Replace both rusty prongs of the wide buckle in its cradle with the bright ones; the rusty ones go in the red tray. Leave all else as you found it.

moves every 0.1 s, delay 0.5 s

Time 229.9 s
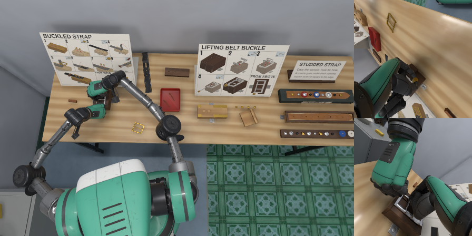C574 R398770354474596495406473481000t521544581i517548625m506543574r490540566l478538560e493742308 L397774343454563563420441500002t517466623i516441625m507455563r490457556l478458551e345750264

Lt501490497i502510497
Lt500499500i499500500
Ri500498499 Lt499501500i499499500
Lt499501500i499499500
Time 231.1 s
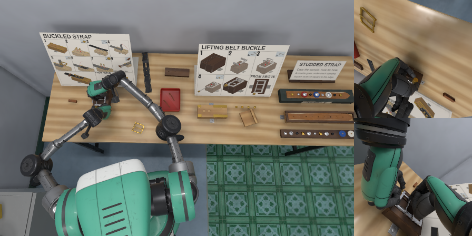C574 R398770354474596495406473481000t521544581i517548625m506543574r490540566l478538560e493742308 L398774343441551562434424500009t516470624i517438625m507455563r490457556l478458551e348749268

Ri500498499 L495497498499500464500m500500502r500500502
Ri500497499 L494497499499500459500i499498500m500500501r500500502
L494498499499500458500l501500501e478504458
L493498500499500459500i499497500r500501501
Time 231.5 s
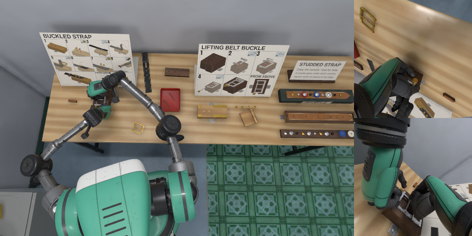C574 R397770354474596495406473481000t521544581i517548625m506543574r490540566l478538560e493742308 L398774343442552562434425501014t515475624i516434625m506456571r490459562l478460556e347749267

L492499501499500459500r500501501
L493501502499500459500i499498501l500501501
L493503503500500458500
L493504503500500458500i500501500
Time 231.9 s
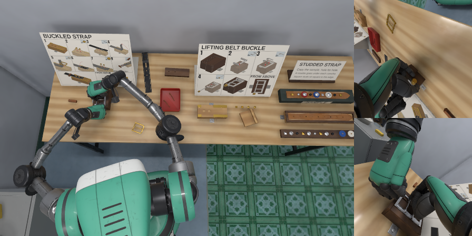C574 R397770353474596495406473481000t521544581i517548625m506543574r490540566l478538560e493742308 L397774342474574562406466501014t515474624i515433625m506457574r490459565l478460558e338752251

L493505503499500459500i501502499
L494506503499500459500
L496506503500500467500i500501500
L498505502500500483500
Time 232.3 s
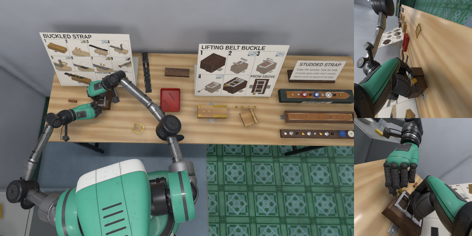C574 R397770354474596495406473481000t521544581i517548625m506543574r490540566l478538560e493742308 L396773342519577561403523501015t515474624i514430626m507457574r490460566l479461559e335757239

Ri500498499 L501502501500500495500
hold
hold
Ri501496499
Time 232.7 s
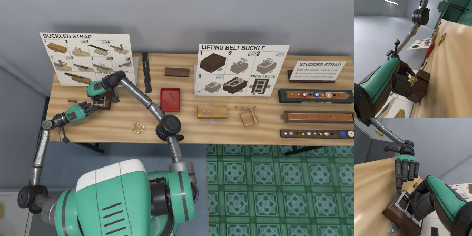C574 R397770354474596495406473481000t521544581i517548625m506543574r490540566l478538560e493742308 L394773343558555561431572501015t515474624i515432625m507457574r490460566l479461560e343773235

Lt500495500i500505500
L501501502
Ri500498499 Li501506500
Li500503500
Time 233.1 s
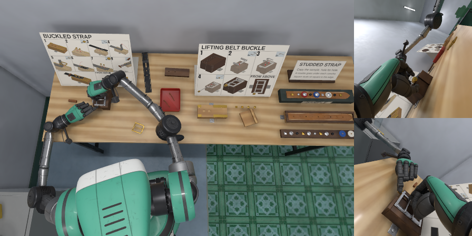C574 R397770354474596495406473481000t521544581i517548625m506543574r490540566l478538560e493742308 L394774343562549561437578501015t515474624i515432625m507457574r490460566l479461560e344774235

L500500501t501490497i502512496m500500499r500500499l500499499
Ri500496498 Lt503475490i505526489m500500497r500500497l501500498
Ri500496499 L501500501500500509500t505464481i508536479m500500497l501500497
Ri501495498 L502498501500500524500t505465481i508536479m500500497r500500497l501500497
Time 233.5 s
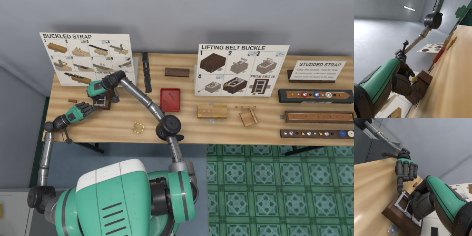C574 R397770354474596495406473481000t521544581i518548625m506543574r490540566l478538560e493742308 L395774343562549561437578501009t515470624i515436626m507457574r490460566l479461560e344774235

L504496500500500536500t505465481i508536478m500500497r500500497
Ri501495498 L505496500500500541500t504467483i507535480m500500497r500500497l500500498
Ri500496498 L506497500500500541500t504471485i507532483m500500497r500500497l500500498
L506498500501500541500t503475488i506528486m500500497r500500497l500500498
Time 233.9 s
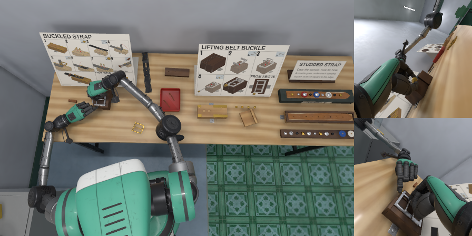C574 R397770354474596495406473481000t521544581i517549625m506543574r490540566l478538560e493742308 L395774343562550561437577501001t516465623i516440625m507457572r490460564l479461558e344773235

Ri501495498 L507499500501500541500t502478491i504524489m500500497r500499497l500499498
Ri501494498 L507500500501500541500t502481492i504522490m500500497l500499498
Ri501492497 L507502501500500541500t501482493i503520491
Ri502491497 L508503501500500541500t501483494m500499498r499499499l500499499
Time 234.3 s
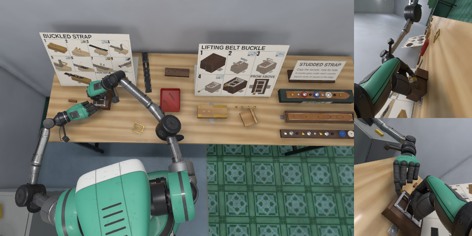C574 R397770354474596495406473481000t521544581i517548624m506543574r490540566l478538560e493742308 L395773344530573561407537501000t516464623i516440624m507456568r491460561l479461555e336758240

Ri502491496 L508503501500500541500t502481493i500521491l500499499
Ri502491496 L507503501501500541500t504476490i505523490r499499499
Ri500493496 L506503501501500532500t504473488i505523489r500499499l500499499
Ri500491496 L504501501500500517500r500498499
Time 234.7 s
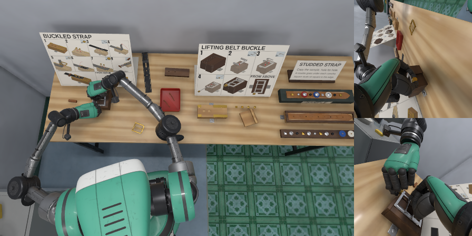C574 R397770353474596495406473481000t521544581i517548624m506543574r490540566l478538560e493742308 L396773343485577562402481501001t516464623i521440625m507456564r491460558l479460552e338751252

Ri501490496 Lt502474489i504522490
L502501501
Ri502491496
Ri501492496 Lt501487496i500512496
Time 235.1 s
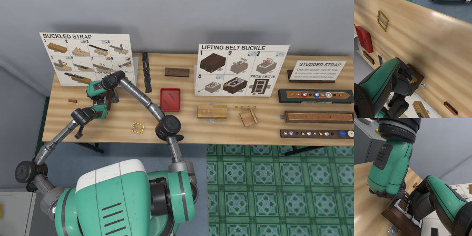C574 R397770353474596495406473481000t521544581i519546624m506543574r490540566l478538560e492742308 L397774343446556562428431500002t516467623i516442624m507455563r490459556l478459551e347749266

L502502500499501500500t499500500i498500500
Ri500494497 Lt500501500i499499500
Ri500497498 Lt500501500i500498500
Lt500501499
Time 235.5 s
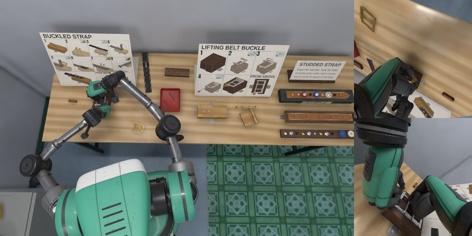C574 R397770353474596495406473481000t521544581i518545623m506543574r490540566l478538560e493742308 L397774344441551562434425500002t516466623i518442624m507455563r490457556l478458551e348749268

Lt500501500i500497500
Lt500502500
Lt500502500
Ri501495498 L500500501
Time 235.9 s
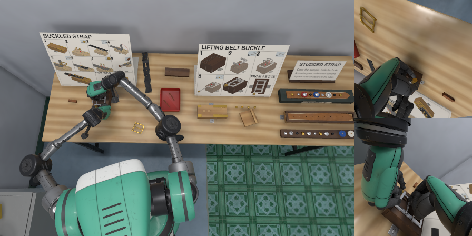C574 R397770353474596495406473481000t521544581i518543622m506543574r490540566l478538560e493742308 L397774343441552562434425501006t516470624i517440624m507455563r490457556l478458551e348749268

Lt500501500m500500501r500501501l500500501
Ri501494497 L499499501500500491500t499501500i499497500m500501506r500502504l500502504
Ri501493497 L497498499500500476500i498496501m500502507r500501503l500501503
L494497498499500464500i499496501m500501507r500501506l501502505
Ri502492496 L493497498499500460500t500501501m499500505r500501505l500500503e475503458
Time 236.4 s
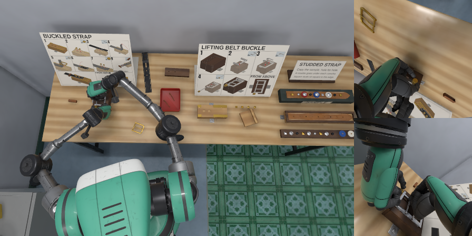C574 R397770353474596495405474481000t521544581i518543622m506543574r490540566l478538560e493742308 L398774343442552562434425501011t516472624i517437624m507455563r490457556l478458551e348749268

L494497499499500459500m499500502r500501505l500500502
L494497500499500458500m500499502r500500502l500500502
L493499500499500458500r500500501
L493501502499500459500r500500501
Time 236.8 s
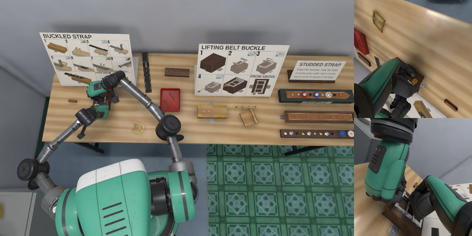C574 R397770353474596495406474481000t521544581i518542622m506543574r490540566l478538560e492742308 L397774343458566562416446501012t515473624i515434625m507457570r490459560l478460555e342750260

L493502503499500459500
L494503503500500459500l501500501
L494504503500499458500m500500501
L494506503499499458500
